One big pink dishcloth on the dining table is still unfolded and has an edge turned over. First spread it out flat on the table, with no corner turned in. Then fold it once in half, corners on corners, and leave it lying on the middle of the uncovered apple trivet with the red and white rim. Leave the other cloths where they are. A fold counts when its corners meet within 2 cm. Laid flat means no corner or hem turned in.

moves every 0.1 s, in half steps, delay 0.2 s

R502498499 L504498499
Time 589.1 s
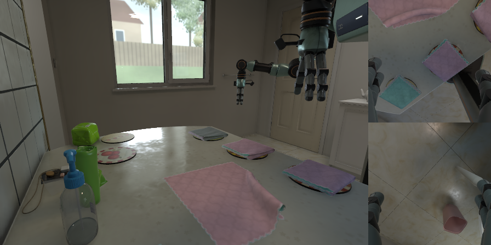C514 R594542573500600500470500404126t500425646i512574647m488574647e667490541 L576510372500600500530500595126t500575645i512426647m488426647e624431312

hold
L505498503502498499500
L508500506506496498500e498496501
L512502513507494496500e500494500
L516504518510490493500e500496500
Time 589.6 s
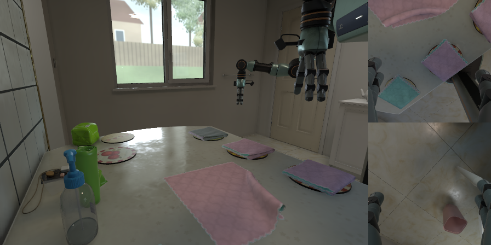C514 R594542573500600500470500405126t500425646i512574647m488574647e667490540 L576510373501600502528498596126t500575645i512426647m488426647e625431312

L519504523514488492500
L521504527518484490500
L523506535521480487500
L524504539525476486500
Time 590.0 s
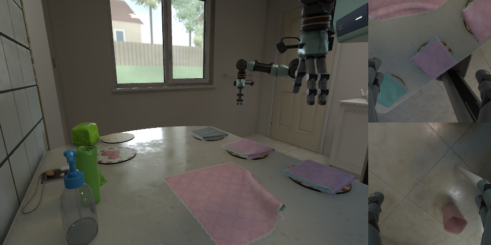C514 R594542573500600500470500404126t500425646i512574647m488574647e667491541 L579511377506599510521489597126t500575645i512426647m488426647e624431312

L525500543525474484500e502498499
L524498547526468482500e494486500
L519496551527464479500e496492501
L515492552531460476500e500496500
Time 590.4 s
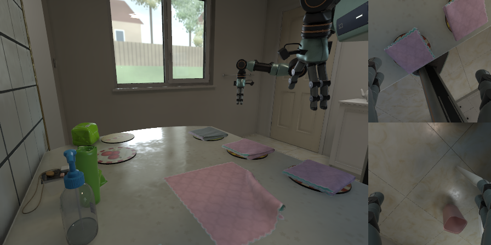C514 R594542572500600500470500404126t500425646i512574647m488574647e667490540 L584513388513594531498469595126t500575645i512426647m488426647e625430312

L510490549530456474500e500498500
L504486549529450473500e500498500
L495484547529446473500e500498500
L483482542529440471500e500498500
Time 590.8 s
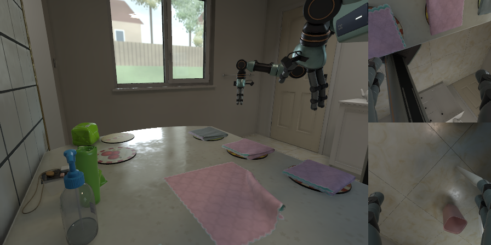C514 R594542573500600500470500404126t500425646i512574647m488574647e667490541 L586510399516582555461454580126t500575645i512426647m488426647e624429312

L470482538530436468500e502500499
L453478533531430470500e500502500
L436476523529426473500e502502499
L420472513529426479500e502504499
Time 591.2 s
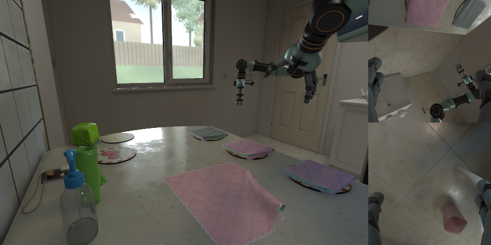C514 R594542573500600500470500404126t500425646i512574647m488574647e667490541 L579507408501565576421454541126t500575645i512426647m488426647e624429312

L411468501528430488500e504508499
L402464487525430493500e506508498
R502498501 L398462474524428495500e506510498
L403464462520428498500
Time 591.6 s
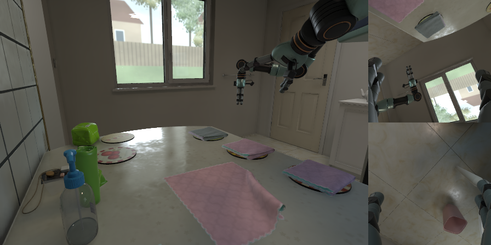C514 R594542573500600500470500404126t500425646i512574647m488574647e667490541 L562501410472553580408461493126t500575645i512426647m488426647e624429312

L411470447518430497500
L422476435515430495500e508512498
L433486422514428492500e508512498
L449496413511432488500e506512498
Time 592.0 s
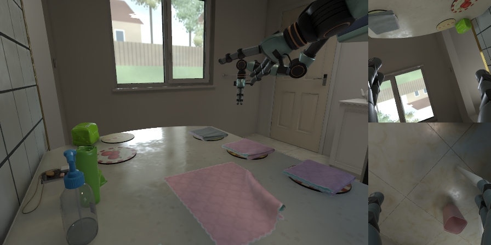C514 R594542573500600500470500404126t500425646i512574647m488574647e667490541 L540495400436544562424469443126t500575645i512426647m488426647e625431312

L462504407508432485500
L480512404508432483500e504512501
L495518406505436482500e508516500
L512522407502438479500e506514500
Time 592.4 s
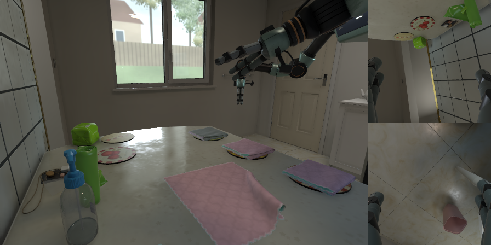C514 R594542573500600500470500404126t500425646i512574647m488574647e667490541 L528496378416549523464482408126t500575645i512426647m488426647e627433312

L526526411499440475500e506512500
L537528412498444471500e502514501
L544528416495448468500e506516500
L549528419492454465500e507524502
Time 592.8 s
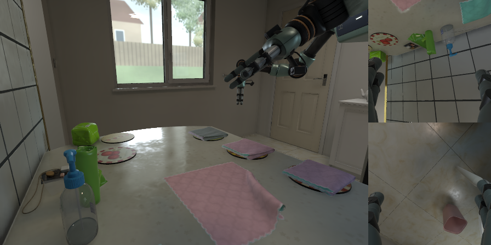C514 R594542573500600500470500404126t500425646i512574647m488574647e667490541 L531502360422562491500486401126t500575645i512426647m488426647e627435312

L546528430493464462500e507534504
L540524444496476459500e508538506
L535522463502486458500e505544509
L532520480506494458500e505544511
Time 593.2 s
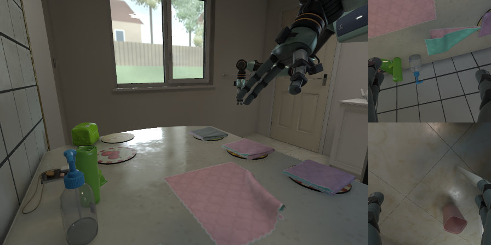C514 R594542573500600500470500404126t500425646i512574647m488574647e667490541 L540509344447578468525478406126t500575645i512426647m488426647e628439312

L528518496512502463500
L524514505515506466500
L522512512516508470500
L520508517517510474500
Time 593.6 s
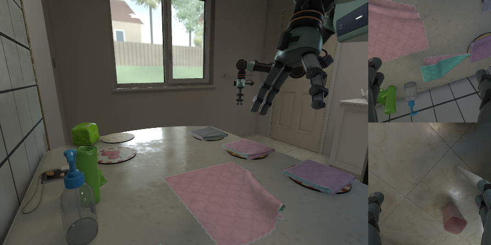C514 R594542573500600500470500404126t500425646i512574647m488574647e667490541 L547514341475593474519478404126t500575645i512426647m488426647e629448315

L516506520518510478500
L515502523519510480500
L513500523518512484500
L511498522515510487500
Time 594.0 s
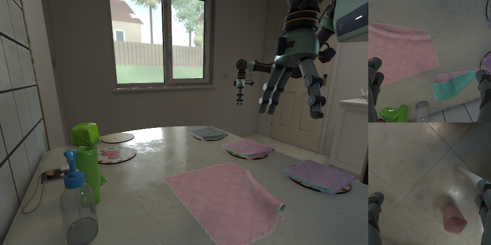C514 R594542573500600500470500404126t500425646i512574647m488574647e667490541 L550516345489599487509488401126t500575645i512426647m488426647e628453317

L510498518512508490500
L508496514510508493500
L507496510509506495500
hold
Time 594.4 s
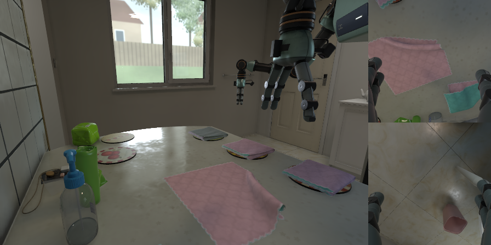C514 R594542573500600500470500404126t500425646i512574647m488574647e667490541 L552516350499600499501499400126t500575645i512426647m488426647e626456319

L502498501
L502498501499500498500
hold
hold
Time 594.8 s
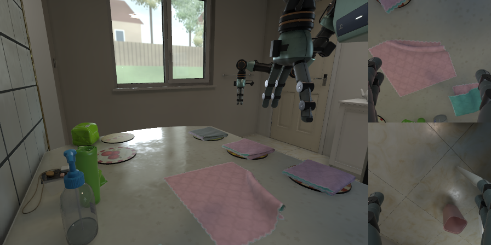C514 R594542573500600500470500404126t500425646i512574647m488574647e667490541 L553516351500600501500501400126t500575645i512426647m488426647e626457319

hold
hold
L506496500
hold
L506496500
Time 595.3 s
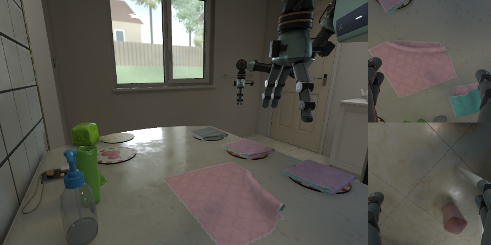C514 R594542573500600500470500404126t500425646i512574647m488574647e667490541 L553516351501600500499500400126t500575645i512426647m488426647e626457319

hold
hold
L502498499
R502504499 L502502499
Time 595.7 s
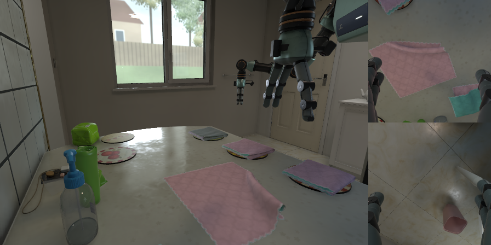C514 R594542573500600500470500404126t500425646i512574647m488574647e667490541 L553516351500600500499500400126t500575645i512426647m488426647e626457319

R502514499e498514499 L502514499e500516500
R502528499e498530501 L504528499e499530498
R502540501e498542501 L504540499e500544500
R502550501e498544499 L502546501e501552504
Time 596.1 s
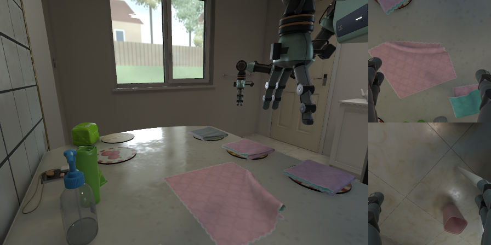C514 R594546572500600500470500404126t500425646i512574647m488574647e667493540 L553520351500600501499501400126t500575645i512426647m488426647e626460319

R502552501e497544497 L502550501e502556506
R502546499e498544499 L502546499e501550504
R502542499e498542499 L502542499e499548502
R502538499e498540501 L502538501e499544502
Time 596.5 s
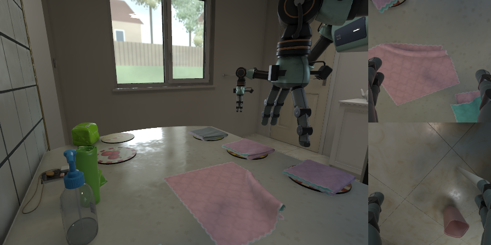C514 R594555573500600500470500405126t500425646i512574647m488574647e667501540 L553529351500600500500500400126t500575645i512426647m488426647e627468319

R502540501e498542501 L502538501e499546502
R502540501e498542501 L502540501e501546502
R502542499e498542499 L502542501e501546502
R502540499e498542499 L504540501e500544500
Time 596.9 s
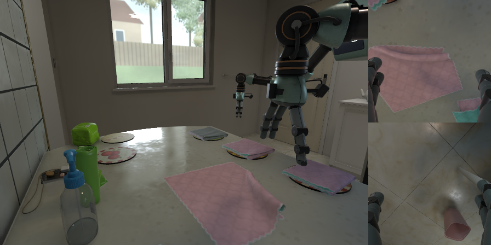C514 R594564573500600500470500405126t500425646i512574647m488574647e667510540 L553538351500600501499501400126t500575645i512426647m488426647e626477320

R502540499e498542501 L502538499e500542500
R502540501e498542501 L502538499e498544501
R502540501e498542501 L502540499e499544502
R502532501e498540501 L502534501e499538498
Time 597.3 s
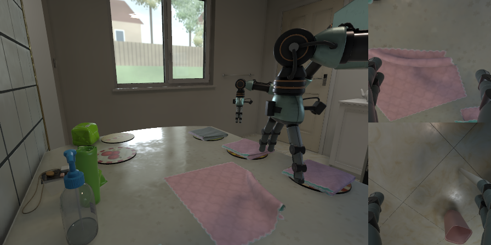C514 R594575573500600500470500404126t500425646i512574647m488574647e667521540 L553548351500600501499501400126t500575645i512426647m488426647e626489320

R500522500e499536502 L502522501e497528497
R500510500 L502508499
hold
hold
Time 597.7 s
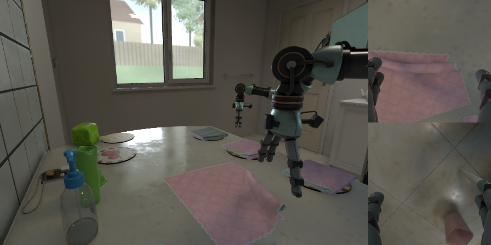C514 R594580573500600500470500404126t500425646i512574647m488574647e667528541 L553554351500600500499500400126t500575645i512426647m488426647e626494319

hold
hold
Lt500504497i500502499m500502499
Lt500494502i500513504m500513504
Lt500481507i500517505m500517505
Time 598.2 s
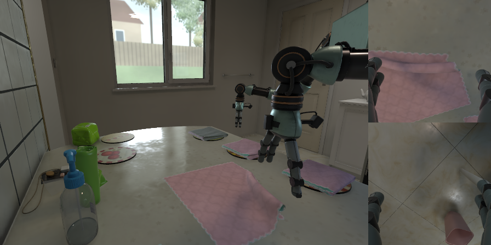C514 R594580573500600500470500404126t500425646i512574647m488574647e667528541 L553554351501600500499500400126t500575645i512426647m488426647e626495319

Lt500479507i500518504m500518504
Lt500485504i500518503m500518503
Lt500493501i500516502m500516502
Lt500494500i500514500m500514500
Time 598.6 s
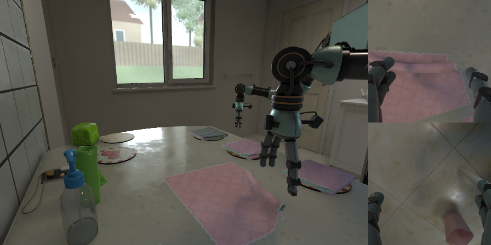C514 R594580573500600500470500404126t500425646i512574647m488574647e667528541 L553554351500600500499500400097t500558651i512444651m488444651e626495319

Lt500494500i500510500m500510500
Lt500493500i500507499m500507499
Lt500492499i500506498m500506498
Lt500491499i500505498m500505498
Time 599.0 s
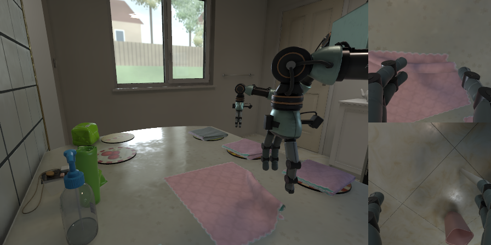C514 R594580573500600500470500404126t500425646i512574647m488574647e667528541 L553554351500600500499500400073t500551651i512460652m488460652e626495319

Lt500491498i500505498m500505498
L506502500t500505496i500511496m500511496
L517524501t500502496i500515495m500515495
L528548502501500502500t500503496i500505498m500505498
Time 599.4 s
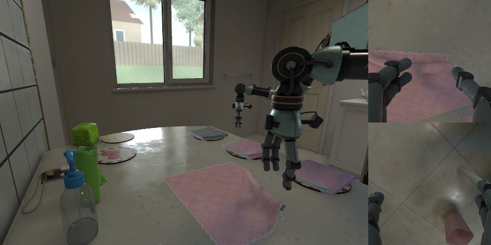C514 R594580573500600500470500404126t500425646i512574647m488574647e667528541 L553554351500600500499500400056t500540650i512467649m488467649e626495319

L524562503t500492498
L507560502t500490499
L482540501t500488500
L467520501t500494500i500500499m500500499
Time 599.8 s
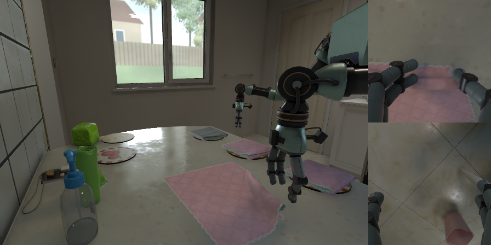C514 R594580573500600500470500404126t500425646i512574647m488574647e667528541 L557566351500600501500501400046t500538646i512475647m488475647e630500321

L475506501t500491498i500507498m500507498
Lt500496500i500499500m500499500
L502496499t500497499i500501500m500501500
Lt500499501i500496501m500496501
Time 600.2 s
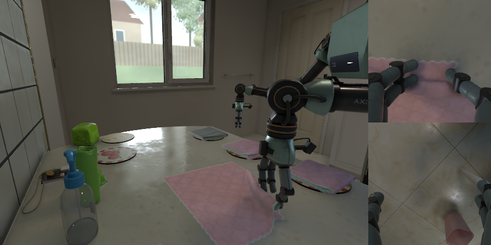C514 R594580573500600500470500404126t500425646i512574647m488574647e667528541 L552569352500600501500501400034t500529645i512478646m488478646e628508327

hold
hold
hold
L502502499
L502506499
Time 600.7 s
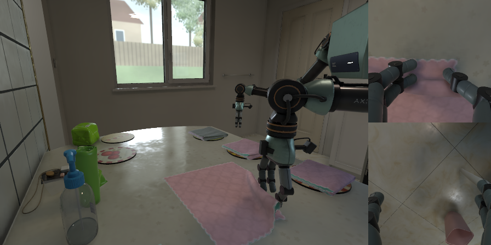C514 R594580573500600500470500405126t500425646i512574647m488574647e667528541 L552569352500600501499501400036t500527646i512474646m488474646e628508327

L502508501
L502508501
L502508499
L502510499
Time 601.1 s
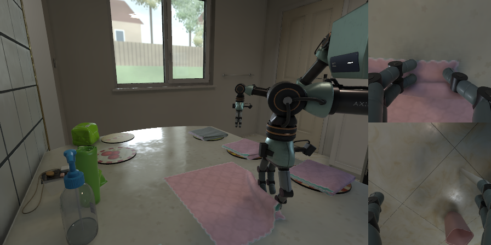C514 R594580573500600500470500404126t500425646i512574647m488574647e667528541 L552571352500600501499501400036t500527646i512474646m488474646e628510328

L502510499
L504508499
hold
L502500501
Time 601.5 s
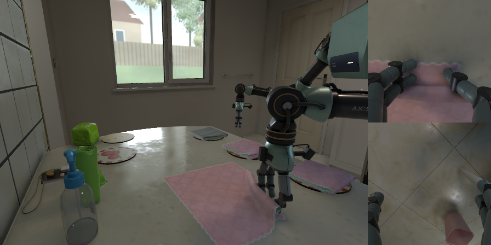C514 R594580573500600500470500404126t500425646i512574647m488574647e667528541 L552573352500600501500501400036t500527646i512474646m488474646e629511329

hold
hold
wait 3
L499498498
hold
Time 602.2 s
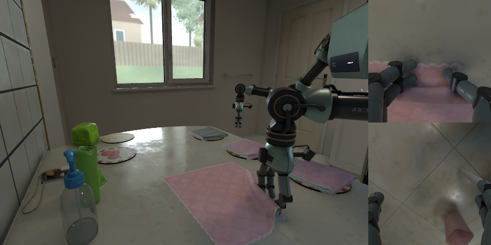C514 R594580573500600500470500404126t500425646i512574647m488574647e667528541 L552573352500600501499501400036t500527646i512474646m488474646e629511329

L502498499
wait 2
L502500501
L502504501
L502508499
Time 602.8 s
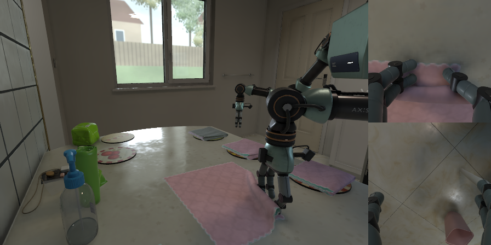C514 R594580573500600500470500404126t500425646i512574647m488574647e667528541 L552573352500600501499501400036t500527646i512474646m488474646e629512329

L502498499
hold
hold
hold
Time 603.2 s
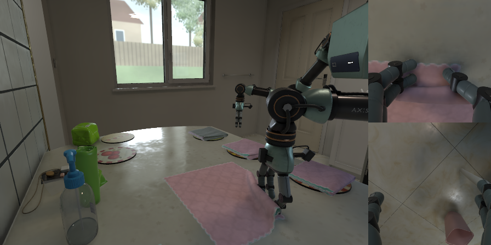C514 R594580573500600500470500405126t500425646i512574647m488574647e667528541 L552573352500600500499500400036t500527646i512474646m488474646e629512329

hold
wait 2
L516500499500490500500
L536502502498478501500t500500499
L549502504500472500500
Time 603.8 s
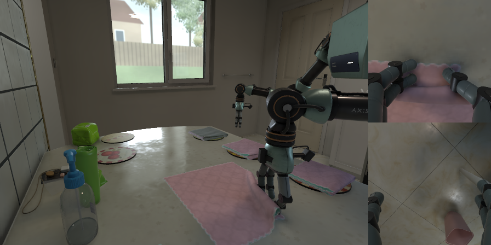C514 R594580573500600500470500404126t500425646i512574647m488574647e667528541 L552574352500600501499501400036t500527646i512474646m488474646e629512329

L554502505500470500500
L552502507502470499500
L551502510501470498500
L552502514499470498500t500500501
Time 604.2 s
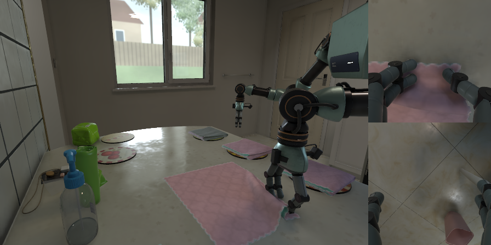C514 R594580573500600500470500404126t500425646i512574647m488574647e667528541 L560574352499600500517500402036t500527645i512474646m488474646e634505322

L550502514500470500500
L536502510502480499500m500499501
L520502504t500501501
Li500499501m500499501
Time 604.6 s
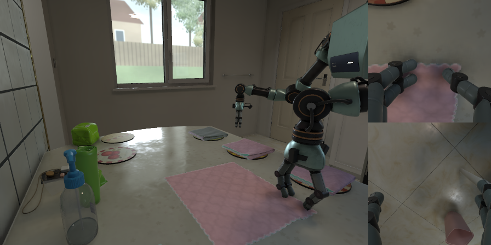C514 R594580573500600500470500404126t500425646i512574647m488574647e667528540 L571574355499600500540500408035t500527645i512474646m488475646e636491315

hold
hold
L495472504500498500500
L486446510
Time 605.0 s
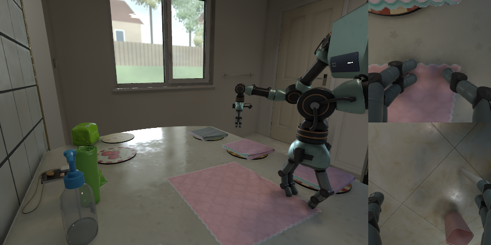C514 R594580573500600500470500404126t500425646i512574647m488574647e667528540 L572574356500600500541500409035t500527646i512474647m488474647e636490314

L474450518
L464472525t500500499
L459484531i500500499m500500499
L457488531
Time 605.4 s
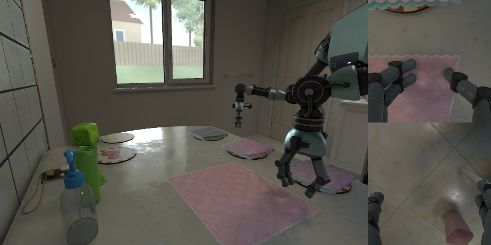C514 R594580573500600500470500404126t500425646i512574647m488574647e667528540 L568566358500600500542500409037t500528646i512474647m488474647e633494316

L443490540
L429492550
L419494559500500500500
L414496561
